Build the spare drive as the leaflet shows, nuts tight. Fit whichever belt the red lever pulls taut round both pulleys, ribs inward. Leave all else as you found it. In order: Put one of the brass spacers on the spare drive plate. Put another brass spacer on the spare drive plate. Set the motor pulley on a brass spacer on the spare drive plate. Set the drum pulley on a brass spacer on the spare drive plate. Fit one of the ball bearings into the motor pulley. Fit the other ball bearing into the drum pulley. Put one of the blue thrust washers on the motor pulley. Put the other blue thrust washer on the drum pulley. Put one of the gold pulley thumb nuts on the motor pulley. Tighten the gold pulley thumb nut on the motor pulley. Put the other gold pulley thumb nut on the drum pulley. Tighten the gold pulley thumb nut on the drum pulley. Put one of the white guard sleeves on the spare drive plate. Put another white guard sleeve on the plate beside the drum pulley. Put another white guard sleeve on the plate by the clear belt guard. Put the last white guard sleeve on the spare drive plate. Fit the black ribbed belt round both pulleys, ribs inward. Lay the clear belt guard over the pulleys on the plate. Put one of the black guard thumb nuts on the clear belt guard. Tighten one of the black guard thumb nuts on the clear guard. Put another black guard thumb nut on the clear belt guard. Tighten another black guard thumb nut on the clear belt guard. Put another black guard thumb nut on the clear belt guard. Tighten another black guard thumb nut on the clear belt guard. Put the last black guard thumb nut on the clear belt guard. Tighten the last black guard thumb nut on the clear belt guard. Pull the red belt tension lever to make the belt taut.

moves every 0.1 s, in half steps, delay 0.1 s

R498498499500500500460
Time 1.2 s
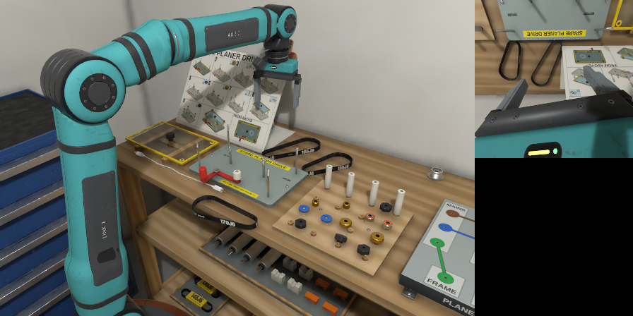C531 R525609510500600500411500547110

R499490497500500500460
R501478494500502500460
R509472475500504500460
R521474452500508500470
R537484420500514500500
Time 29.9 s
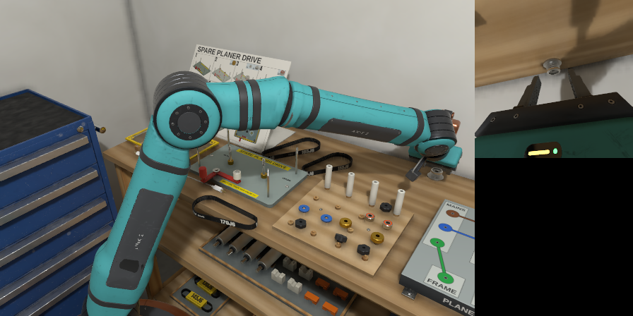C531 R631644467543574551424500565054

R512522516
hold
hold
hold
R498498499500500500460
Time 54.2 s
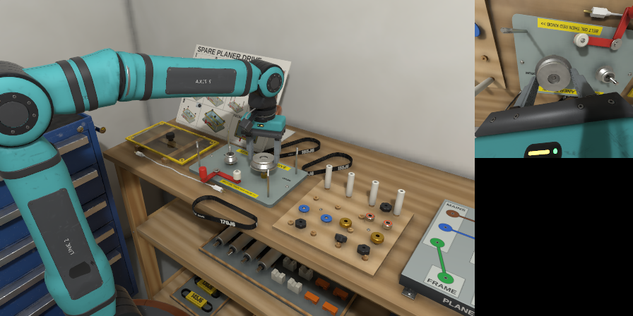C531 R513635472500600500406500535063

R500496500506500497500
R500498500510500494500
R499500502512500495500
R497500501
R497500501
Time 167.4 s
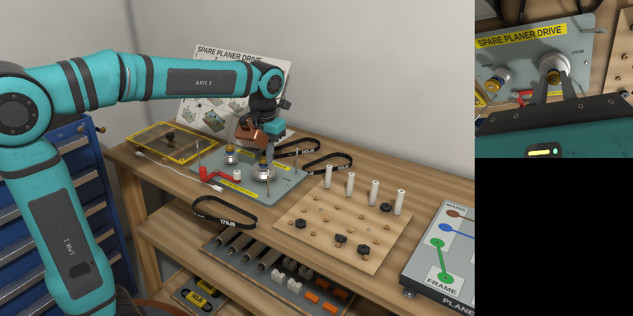C531 R513636472500600500582500442033

R498498499500448500500
R498498499500406500500
R498498499500370500500
R498498499500354500500
R498498499500348500500
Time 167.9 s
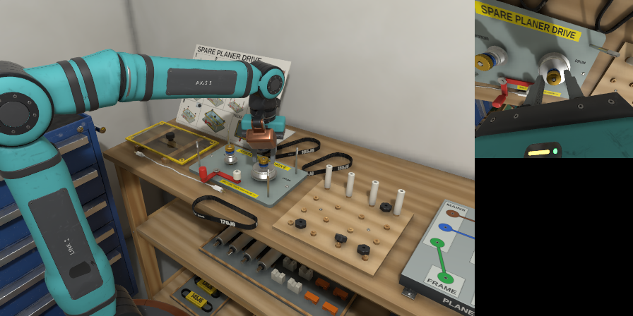C531 R513636472500600500599500487039

R498498499500348500500
R498498499501348498500
R498496499501348498500
R497496498501346498500
R497496498500346500500
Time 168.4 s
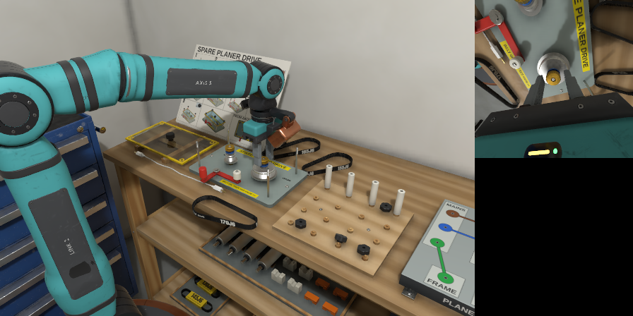C531 R513636472500600500554500584039

R498498499500346500500
R498498499500346500500
R499498497500346500500
R499498497500348500500
R498498499500348500500
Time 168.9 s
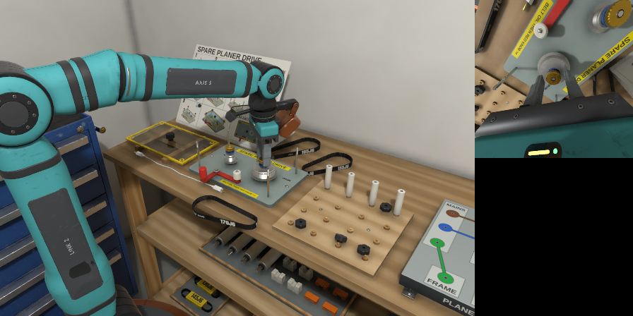C531 R513636472500600500456500590039

R498498499500348500500
R498498499500346500500
R498498499500346500500
R498498499500346500500
R498498499500346500500
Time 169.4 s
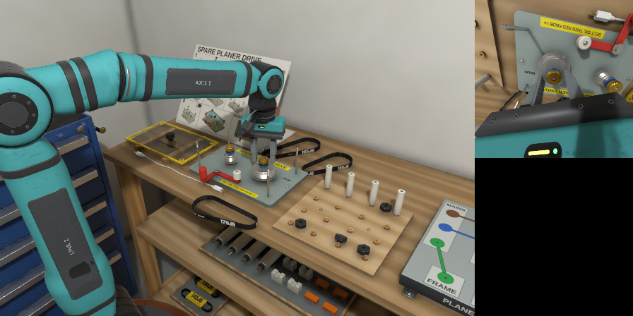C531 R513636472500600500402500519039

R498498499500348500500
R498496499500348500500
R498496499499348502500
R498496499499346502500
R498498499499346502500
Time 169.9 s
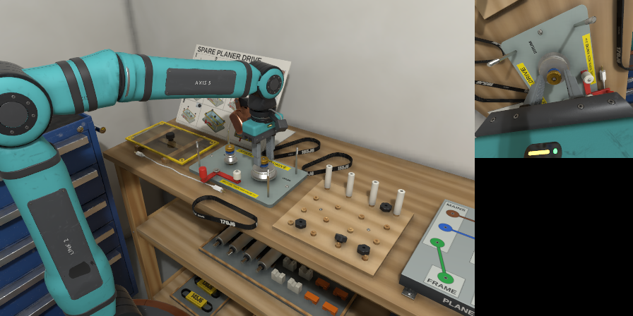C531 R513636472500600500433500426039

R498498499500346500500
R498498499500348500500
R498498499500380500500
R498498499500424500500
hold
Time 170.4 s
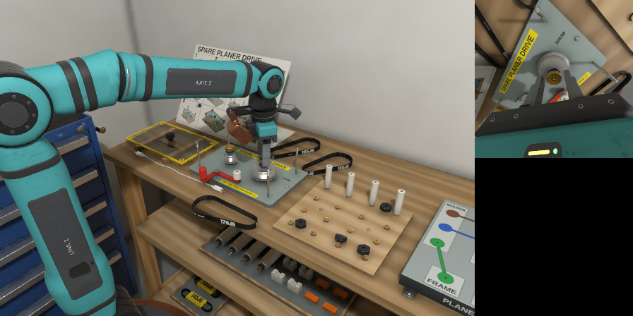C531 R513636472500600500523500403039

hold
hold
hold
R498498499500504500461
R498498499500514500500
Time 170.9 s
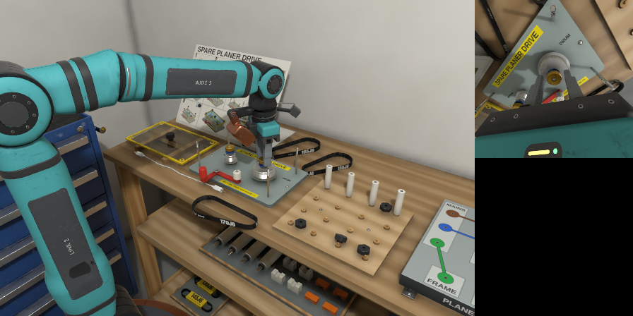C531 R513636472500600500532500405036

R498498499500554500500
R498498499500596500500
R498498499501630498500
R498498499501646498500
R498498499501650498500
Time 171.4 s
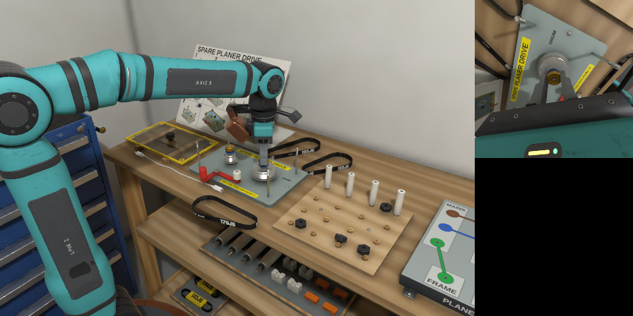C531 R513636472500600500473500404025

R498498499500652500500
R498498499500652500500
R497498501500654500500
R497498501501654498500
R497498501501654498500
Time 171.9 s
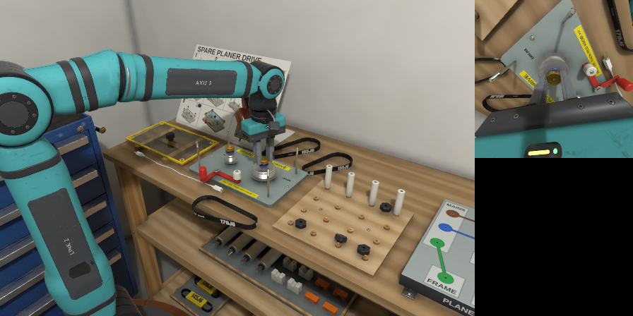C531 R513636472500600500407500463025

R499498502501654498500
R500498500501654498500
R500498500501654498500
R500498500501652498500
R500498500501652498500
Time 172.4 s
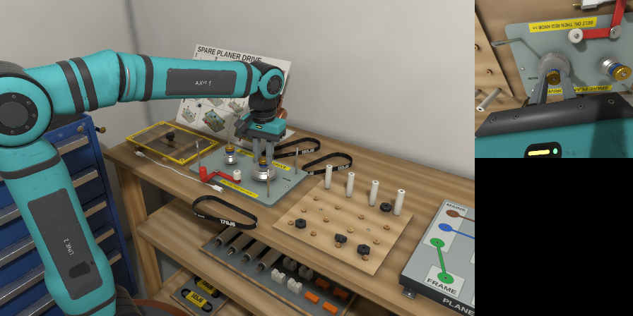C531 R513636472500600500420500561025

R500498500501652498500
R500498500498654499500
R500498500498654499500
R500498500498654499500
R500498500499654497500
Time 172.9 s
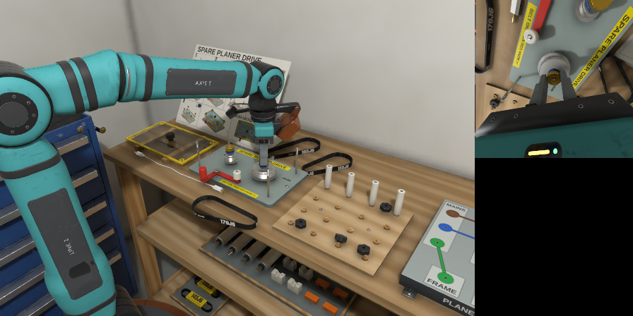C531 R513636472500600500511500599025

R500498500499654497500
R500498500500654500500
R501498498500654500500
R501498498500652500500
R499498497500652500500
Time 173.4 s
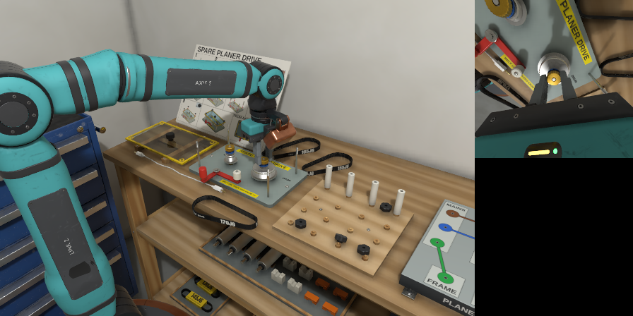C531 R513636472500600500591500542025

R499498497500652500500
R498498499500652500500
R498498499500622500500
R498498499500576500500
R498498499500536500500
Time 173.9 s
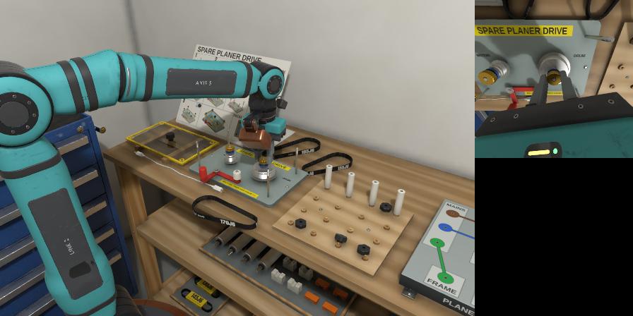C531 R513637472500600500584500446025

hold
hold
hold
R498498499500496500514
R498498499500484500500
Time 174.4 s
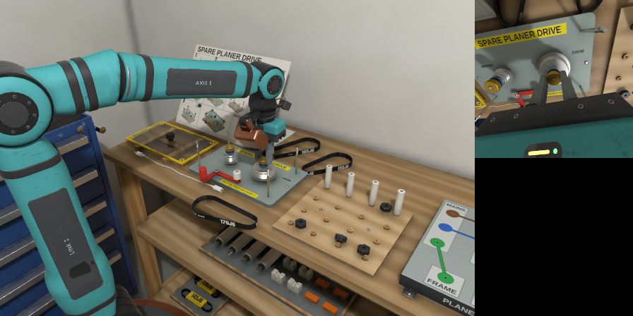C531 R513637472500600500581500442026

R498498499500446500500
R498498499500404500500
R498498499500372500500
R498498499500356500500
R498498499500350500500
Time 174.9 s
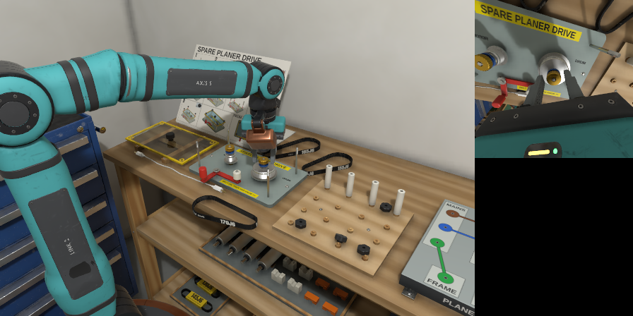C531 R513637472500600500600500497039

R498498499500348500500
R498498499501346498500
R498498499501346498500
R497496498501346498500
R497496498500348500500
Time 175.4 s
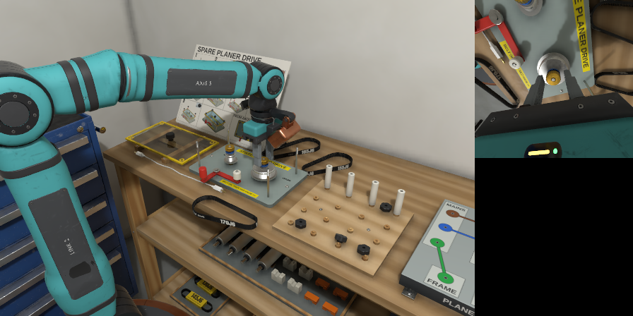C531 R513637472500600500563500578039

R498496499500348500500
R498498499500348500500
R498498499500348500500
R498498499500348500500
R499498497500346500500
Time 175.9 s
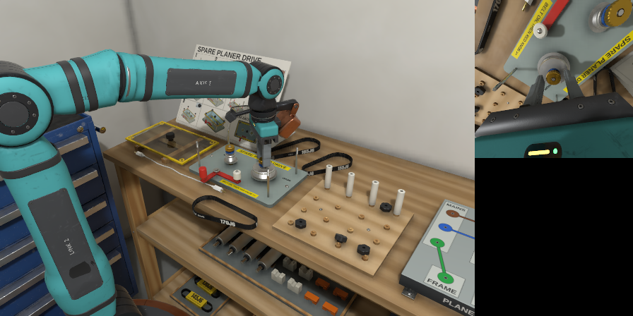C531 R513637472500600500457500590039

R499498497500346500500
R498498499500346500500
R498498499500348500500
R498498499500348500500
R498498499500348500500
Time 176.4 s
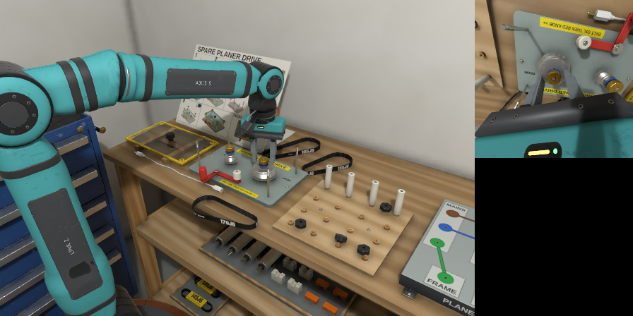C531 R513637472500600500402500520039

R498496499500354500500
R498496499500392500500
hold
R498498499
hold
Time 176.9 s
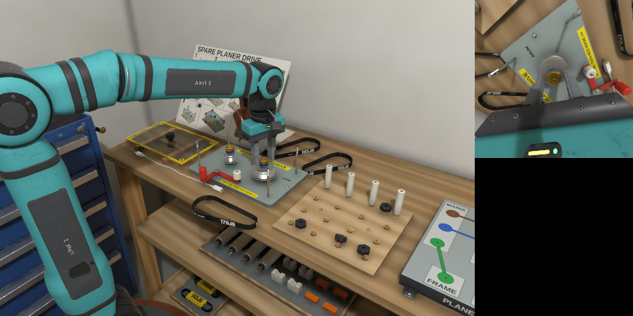C531 R513636472500600500416500446039

hold
hold
R498498499500504500461
R498498499500514500500
R498498499500552500500
R498498499500592500500
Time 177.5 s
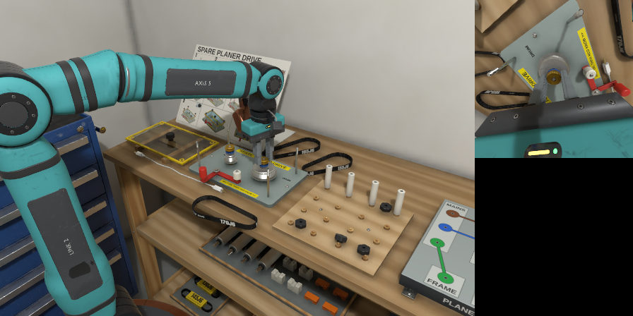C531 R513637472500600500415500447027

R498498499500626500500
R498498499500642500500
R498498499500646500500
R498498499500648500500
R498498499500648500500
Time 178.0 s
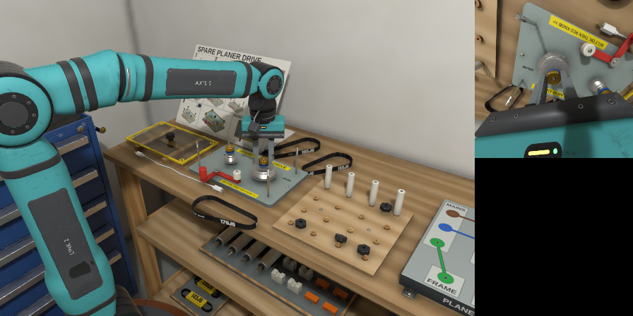C531 R513637472500600500402500519027

R498498499501650498500
R498498499501650498500
R498498499501650498500
R498498499500650500500
R498498499500648500500
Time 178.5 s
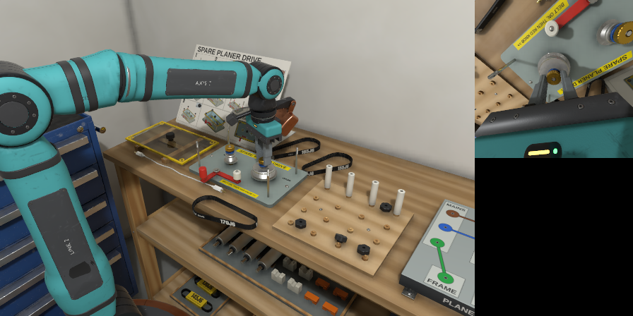C531 R513637472500600500463500593027

R498498499500648500500
R498498499501648498500
R498498499501650498500
R498498499500650500500
R498498499500650500500
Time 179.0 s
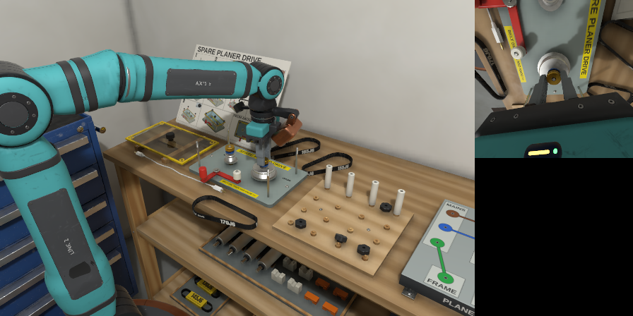C531 R513637472500600500566500575026

R498498499500630500500
R498498499500588500500
R498498499500546500500
R498498499500518500500
hold
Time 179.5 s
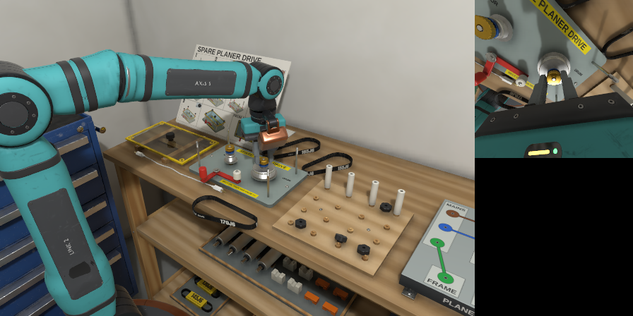C531 R513637472500600500598500518027

hold
hold
R498498499500544500500
R498498499500580500500
R498498499500582500500
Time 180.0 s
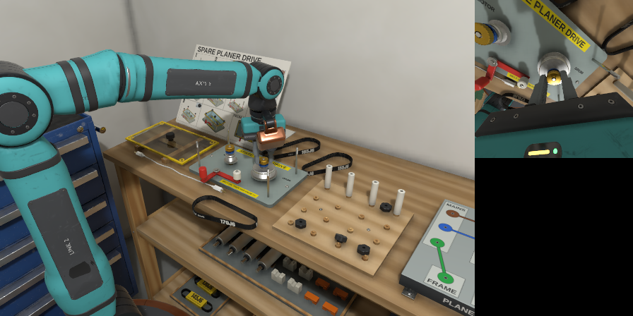C531 R513637472500600500600500508027

hold
R498498499500524500500
hold
hold
hold
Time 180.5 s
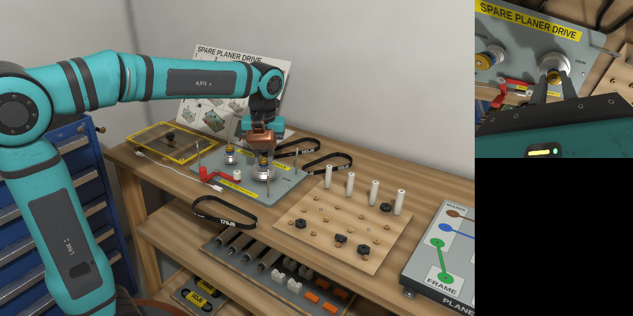C531 R513637472500600500598500478026

R498494499500502500510
R498488499500502500509
R498464499
R500436500501498498500
R504408498501490498500
